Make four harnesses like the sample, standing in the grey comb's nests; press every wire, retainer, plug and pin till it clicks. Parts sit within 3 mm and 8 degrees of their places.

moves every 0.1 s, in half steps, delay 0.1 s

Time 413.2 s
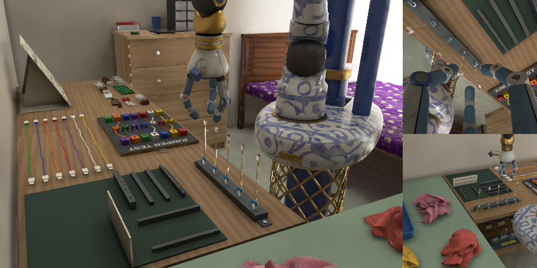C520 R505557452500600509432494573050t500466650i528516649m472516649e563452484

Rt500470495i530517495m470517495
Rt500483495m485509495
Rt500492497
hold
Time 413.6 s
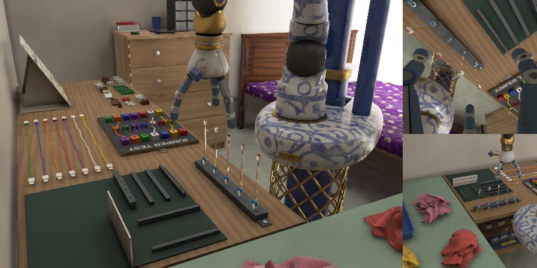C520 R505557452500600509432494573142t500421648i569540648m431540648e563452484

Rt500499500
R495504497500502500500t500506501i498499500m502499500
R477524483498516500500t500514500i493496500m507496500
R457546467497530503500t500512500i490494500m510494500
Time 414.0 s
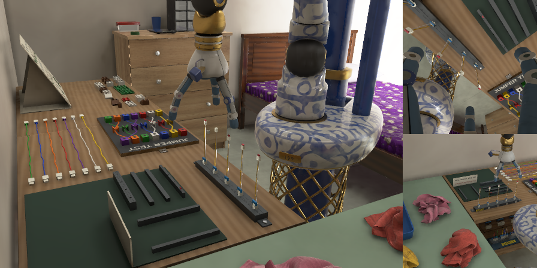C520 R505558452500600509433494574142t500418647i570540647m430541647e563453483

R441564456497540503500t500509499i491495499m509494499
R438572453495544503500t500506499i491495499m509495499
R448580455495550503500t500505500i491495500m510494500
R462584460493552504500t500505500i489494500m511494500e462556427
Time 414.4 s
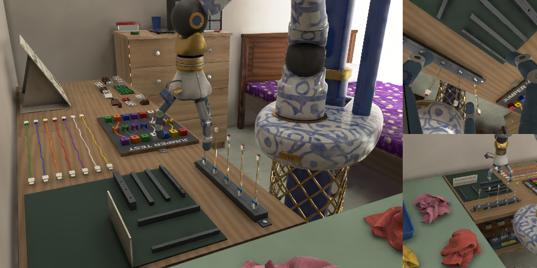C520 R494570444501600507454495589119t500433647i558534647m442534647e555461466

R480588468493554504500t500506500i489494500m511494500
R495588477493554504500t500507500i490494500m510494500
R503580487495542503500t500508500i490494500m511494500
R504564491495528503500t500508500i490494496m511494496
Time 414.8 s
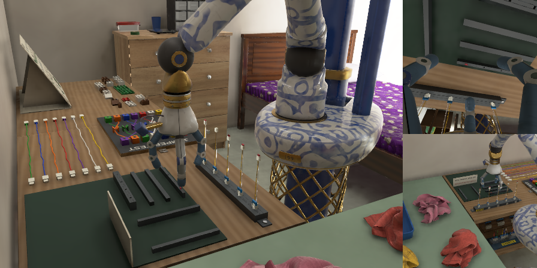C520 R489588437501600502491498600095t500440646i546527646m454527646e548472452

R503538495t500509500i490494493m510494493
R502512500498504500500t500509500i490494489m510494488
Rt500509499i489494489m510494489
Rt500511494i490494493m510494493
